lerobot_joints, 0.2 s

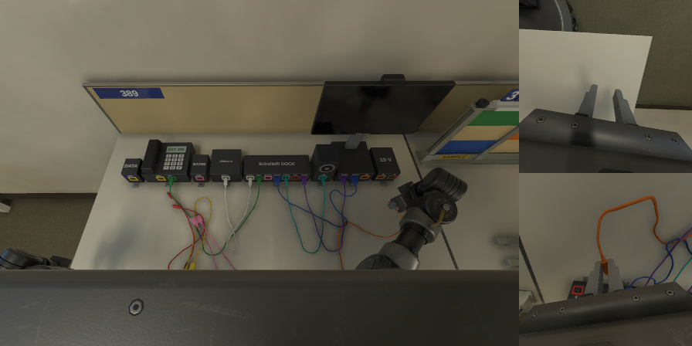R joints 11 -3 45 93 -8 -95 -60, 426 -454 80, 16 7 -99, -42 91 0, 10. L joints -3 -6 64 108 3 -101 -77, 194 531 76, 0 0 -100, 17 99 0, 30. Torso joints 900. Base. Head 0 60. Camera 116 1 830, 50 0 -87, 0 -100 0
{"right_j1.pos": 11.0, "right_j2.pos": -3.1, "right_j3.pos": 44.5, "right_j4.pos": 92.9, "right_j5.pos": -8.4, "right_j6.pos": -95.0, "right_j7.pos": -60.3, "right_grip.pos": 9, "left_j1.pos": -3.4, "left_j2.pos": -5.8, "left_j3.pos": 63.8, "left_j4.pos": 107.5, "left_j5.pos": 3.3, "left_j6.pos": -100.8, "left_j7.pos": -77.1, "left_grip.pos": 27, "t1.pos": 900.5, "forward.pos": 0.0, "left.pos": 0.0, "turn_left.pos": 0.0, "pan.pos": 0.0, "tilt.pos": 60.0}

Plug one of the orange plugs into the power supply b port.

{"right_j1.pos": 13.4, "right_j2.pos": 1.1, "right_j3.pos": 35.5, "right_j4.pos": 85.6, "right_j5.pos": 1.4, "right_j6.pos": -89.2, "right_j7.pos": -43.0, "right_grip.pos": 0, "left_j1.pos": -3.3, "left_j2.pos": -5.7, "left_j3.pos": 63.8, "left_j4.pos": 107.5, "left_j5.pos": 3.3, "left_j6.pos": -100.8, "left_j7.pos": -77.1, "left_grip.pos": 27, "t1.pos": 900.5, "forward.pos": -0.1, "left.pos": 0.0, "turn_left.pos": 0.0, "pan.pos": 0.0, "tilt.pos": 59.8}
